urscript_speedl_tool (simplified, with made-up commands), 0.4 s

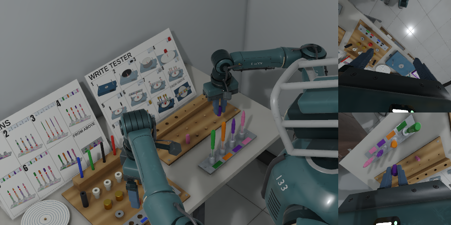R 132 1117 1248, -1 100 1, -92 0 -38, 16. L -101 931 766, 0 100 0, -27 0 -96, 110. Base. Camera 2134, -3 67 74, 100 4 0

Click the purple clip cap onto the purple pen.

right: speedl(in_tool([0.091, -0.082, -0.036, -0.01, 0.02, -0.78]), a=5)
right: rq_move(255)
left: speedl(in_tool([0.000, 0.000, 0.000, 0.00, 0.00, 0.00]), a=5)
left: rq_move(0)
set_base([0.000, 0.000, 0.000])
